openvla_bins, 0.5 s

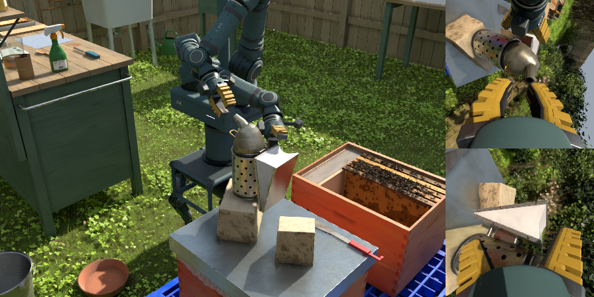R 173 7 1464, 7 81 -58, 15 -58 -80, 87. L 11 -128 1470, 45 84 -31, 40 -50 -77, 26. Camera 1620, -2 -87 -48

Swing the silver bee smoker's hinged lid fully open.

128 128 128 128 128 128 254 123 157 154 86 147 104 70
